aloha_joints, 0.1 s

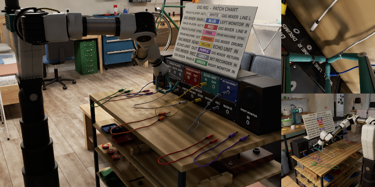R joints 91 21 -122 91 55 -54 -25, 732 -41 20, 49 0 -87, -37 90 -21, 8, tips 0 -14 166, 4 2 165, -11 5 164. Torso joints 411. Base. Camera -213 -1421 569, 45 84 -31, 88 -48 -2
[1.594, 0.360, -2.122, 1.587, 0.951, -0.938, -0.438, 0.05, 0.000, -0.014, 0.166, 0.004, 0.002, 0.165, -0.011, 0.005, 0.164, 0.411, 0.000, 0.000, 0.000]

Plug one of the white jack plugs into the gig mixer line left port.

[1.604, 0.359, -2.117, 1.588, 0.990, -0.944, -0.462, 0.11, 0.000, -0.015, 0.167, 0.014, 0.009, 0.168, -0.013, 0.007, 0.167, 0.411, 0.000, 0.000, 0.000]
